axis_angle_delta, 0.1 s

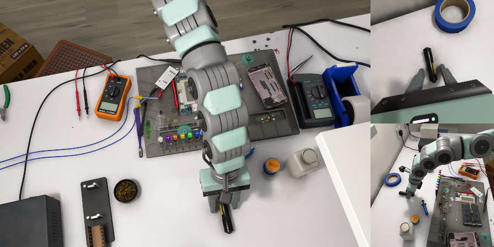R 777 38 16, 37 -3 -93, -7 -100 1, 46. Base. Camera 869 -82 864, -37 8 -93, 23 97 0

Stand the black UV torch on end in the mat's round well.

position: -0.1 0.2 -0.2; rotation: 0.85 -0.52 0.10 0.4
base: 0.0 0.0 0.0
